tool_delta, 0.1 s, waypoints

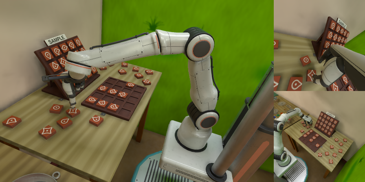R -245 527 665, 0 100 3, -49 -3 87, 36, tips 21 27 177, 21 107 178, 8 62 105, -14 57 93, -30 56 84. Base. Camera 602, 8 55 83, 99 -14 0

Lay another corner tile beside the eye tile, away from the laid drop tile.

R551503500500502482500t500501500i500500500m500500499r500501499l500501500 B500500500
